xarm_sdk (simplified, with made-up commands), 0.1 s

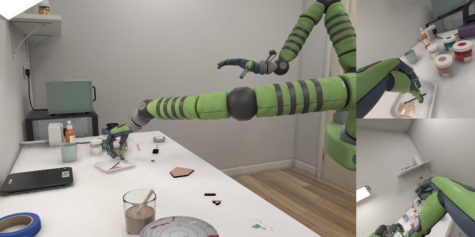R 587 -86 378, 52 80 -30, 84 -41 36, 118, tips 15 -28 141, 23 110 144, 6 110 144. L 952 295 41, 20 -6 -98, -96 -20 -18, 18, tips 15 -25 147, 23 -58 144, 6 -58 144. Camera 258 1266 400, 40 -90 -17, -92 -40 -1
right.set_servo_cartesian([586.6, -85.6, 378.0, 130.2, -62.1, 110.0])
right.set_gripper_position(850)
right.move_thumb(15.1, -27.7, 140.8)
right.move_index(23.2, 110.2, 143.8)
right.move_middle(6.2, 110.4, 143.8)
left.set_servo_cartesian([951.9, 295.1, 41.1, -169.5, -5.5, -79.0])
left.set_gripper_position(130)
left.move_thumb(15.2, -24.9, 147.1)
left.move_index(23.1, -57.8, 144.1)
left.move_middle(6.0, -58.2, 143.7)

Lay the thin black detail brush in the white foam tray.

right.set_servo_cartesian([586.5, -85.3, 378.0, 130.1, -62.1, 110.1])
left.set_servo_cartesian([927.1, 294.6, 83.5, -164.4, -6.3, -79.5])
left.set_gripper_position(221)
left.move_thumb(15.3, -18.1, 147.0)
left.move_index(23.1, -63.9, 144.1)
left.move_middle(6.0, -63.7, 143.8)
